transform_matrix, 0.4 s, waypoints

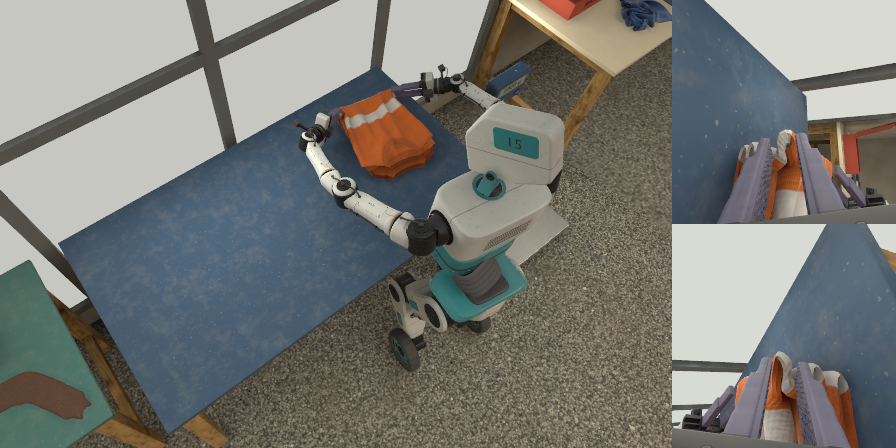R 763 -133 71, 54 77 -34, -17 -30 -94, 26. L 768 141 72, 54 -77 -34, 17 -30 94, 26. Base. Camera -464 851 1684, 42 -25 -87, -47 -88 3
right matrix: 0.824 -0.168 0.541 0.763 -0.566 -0.301 0.767 -0.133 0.034 -0.939 -0.343 0.071; gripper: 0.026
left matrix: 0.825 0.166 0.540 0.768 0.564 -0.302 -0.769 0.141 0.036 0.939 -0.343 0.072; gripper: 0.026
base: 0.000 0.000 0.000

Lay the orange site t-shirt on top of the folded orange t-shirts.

right matrix: 0.858 -0.063 0.510 0.736 -0.494 -0.378 0.783 -0.188 0.143 -0.924 -0.355 0.093
left matrix: 0.858 0.060 0.510 0.740 0.492 -0.379 -0.784 0.196 0.146 0.923 -0.355 0.094
